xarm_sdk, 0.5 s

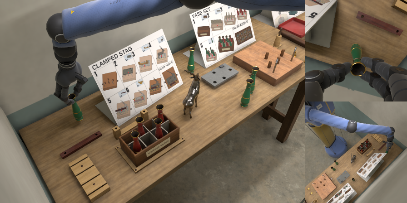R 1066 82 984, 21 1 -98, -3 100 0, 15, tips 0 -19 175, 15 19 178, -15 18 177. Base. Camera 279 539 1748, 45 -56 -70, -81 -58 -5
arm.set_servo_cartesian([1066.3, 81.8, 984.2, 179.7, 12.4, -178.5])
arm.set_gripper_position(85)
arm.move_thumb(0.0, -19.5, 175.3)
arm.move_index(15.2, 19.0, 177.7)
arm.move_middle(-15.2, 17.6, 177.1)
base.move(0.0, 0.0, 0.0)

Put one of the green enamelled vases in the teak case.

arm.set_servo_cartesian([979.2, 49.9, 1085.1, 178.7, 9.6, -201.1])
arm.set_gripper_position(1)
arm.move_thumb(0.0, -14.5, 173.7)
arm.move_index(15.2, 13.6, 176.3)
arm.move_middle(-15.2, 14.5, 176.2)
base.move(0.0, 0.1, 0.0)
